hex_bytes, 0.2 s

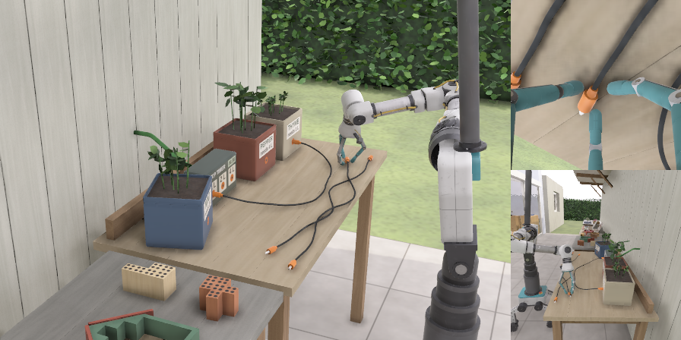R 368 1033 2539, 1 93 37, -99 -4 15, 31, tips 0 -23 200, 18 11 199, -20 11 200. Base. Camera 1871, 0 39 92, 100 -1 0

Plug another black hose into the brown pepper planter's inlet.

8077FF802800800800DF18008478007CA7E380283B7DA801800800800
